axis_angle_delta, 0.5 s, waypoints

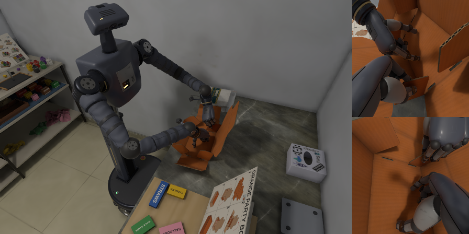R 521 54 921, 0 0 -100, 39 92 0, 49, tips 15 4 124, 15 91 125, 6 44 73, -10 41 65, -21 40 59. L 548 171 961, 42 13 -90, -13 99 8, 0, tips 15 -42 124, 16 -53 126, 7 -45 63, -10 -42 57, -22 -41 51. Base. Camera 794 -743 1875, -35 66 -67, 89 45 -3

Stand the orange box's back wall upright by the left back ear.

right position: 0.2 0.1 0.0; rotation: 0.82 0.57 -0.03 0.5; gripper: 5.0; thumb: 0.0 -0.2 0.0; index: 0.0 -0.1 0.0; middle: 0.0 0.0 0.2; ring: 0.0 0.0 0.1; little: 0.0 -0.1 0.1
left position: 0.0 0.4 -1.6; rotation: 0.36 0.93 -0.08 1.5; gripper: 0.0; thumb: 0.5 -3.1 -1.7; index: 0.7 3.5 -2.0; middle: 0.0 0.0 0.0; ring: 0.1 0.1 0.1; little: 0.0 -0.1 -0.1
base: 0.0 0.0 0.1
